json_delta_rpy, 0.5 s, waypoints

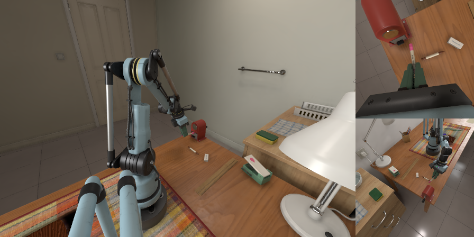R 244 310 85, 30 6 -95, 19 -98 0, 8. Camera 24 -351 502, 24 87 -42, 96 -26 0

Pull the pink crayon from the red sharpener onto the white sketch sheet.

{"arm": {"position": {"x": -27.6, "y": -70.6, "z": -28.6}, "rotation": {"roll": -0.8, "pitch": 0.2, "yaw": -34.0}, "grip": 0.00}}
